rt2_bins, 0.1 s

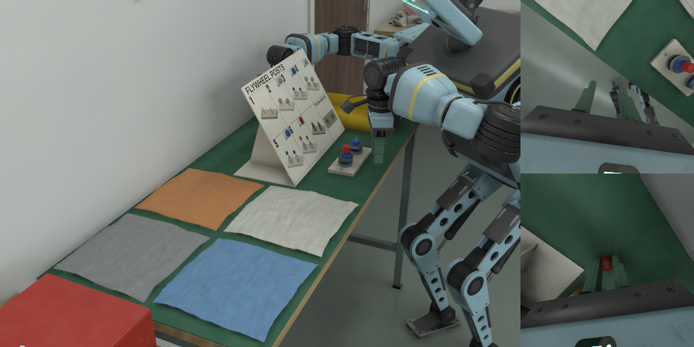R 434 -508 17, -1 0 -100, 11 -99 0, 19. L 465 96 124, 1 -1 -100, -47 -88 1, 40. Base. Camera 1219 1117 721, -35 -82 -46, -91 41 -4

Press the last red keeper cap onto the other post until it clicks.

0 128 128 128 128 128 128 255 128 128 128 128 128 128 163 128 128 128
